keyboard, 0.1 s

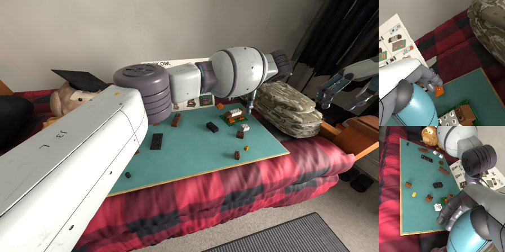R 513 238 373, 0 100 -1, -94 1 35, 45, tips 21 25 153, 34 91 155, 9 91 155. L 266 367 578, -2 100 0, 41 1 -91, 119, tips 21 13 152, 34 -129 153, 9 -128 154. Camera 481, 0 68 74, 100 0 0

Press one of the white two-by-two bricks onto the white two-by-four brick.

L> x1
